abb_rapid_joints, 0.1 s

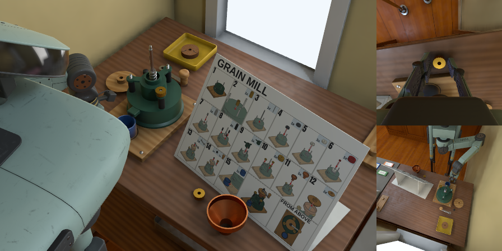R joints -101 104 87 142 79 81 -20, 488 146 22, 0 0 -100, 35 94 0, 38. Torso joints 612. Base. Camera -173 -460 1004, 61 30 -73, 44 -90 -1
MoveAbsJ [-101.1,104.1,87.3,141.8,79.0,80.5,-19.5], vmax, fine, tool0;
g_MoveTo 38.3;
Set_torso [612.3];
Set_base [0.0,0.0,0.0];

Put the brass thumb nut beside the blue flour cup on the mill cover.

MoveAbsJ [-100.8,104.4,87.3,141.8,79.0,80.7,-19.9], vmax, fine, tool0;
g_MoveTo 17.3;
Set_base [0.2,0.2,0.0];
